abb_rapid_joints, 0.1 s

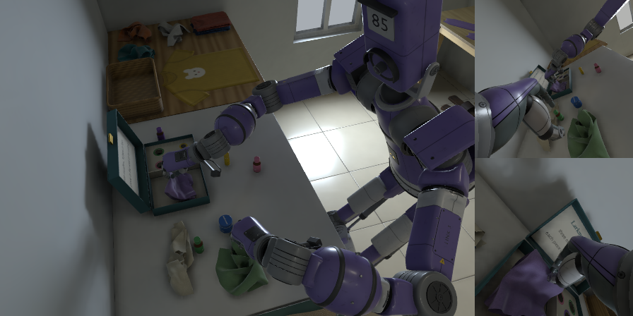R joints 91 30 -65 81 10 -70 48, 711 -194 86, 29 -34 -90, 95 0 30, 0, tips 15 39 124, 16 54 125, 7 45 64, -10 43 56. L joints 86 52 -36 92 103 -75 -41, 550 188 203, 9 -24 -97, -33 91 -26, 29, tips 15 -16 125, 15 -77 125, 6 -44 75, -10 -40 66. Torso joints 371. Base. Camera 656 625 971, -14 -68 -72, -97 26 -5
T_ROB_R: MoveAbsJ [91.2,29.8,-64.9,81.0,10.2,-70.1,48.4], vmax, fine, tool0;
T_ROB_R: g_MoveTo 0.0;
T_ROB_R: Set_thumb [14.9,39.2,124.1];
T_ROB_R: Set_index [16.3,53.8,125.3];
T_ROB_R: Set_middle [6.9,44.6,63.8];
T_ROB_R: Set_ring [-10.0,42.8,56.0];
T_ROB_L: MoveAbsJ [85.6,51.5,-35.5,92.2,102.8,-75.1,-41.3], vmax, fine, tool0;
T_ROB_L: g_MoveTo 29.3;
T_ROB_L: Set_thumb [14.7,-16.2,124.6];
T_ROB_L: Set_index [14.9,-77.4,125.2];
T_ROB_L: Set_middle [6.4,-43.5,74.5];
T_ROB_L: Set_ring [-9.9,-40.5,65.9];
Set_torso [370.5];
Set_base [0.0,0.0,0.0];

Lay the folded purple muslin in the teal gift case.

T_ROB_R: MoveAbsJ [90.1,28.1,-65.3,76.5,6.5,-65.7,50.4], vmax, fine, tool0;
T_ROB_R: Set_thumb [15.9,46.8,122.0];
T_ROB_R: Set_index [17.3,47.0,123.0];
T_ROB_R: Set_middle [6.8,44.6,63.9];
T_ROB_L: g_MoveTo 29.5;
T_ROB_L: Set_thumb [14.6,-15.6,124.9];
T_ROB_L: Set_middle [5.8,-43.2,74.8];
T_ROB_L: Set_ring [-9.9,-40.5,66.0];
Set_base [-0.1,0.0,0.0];
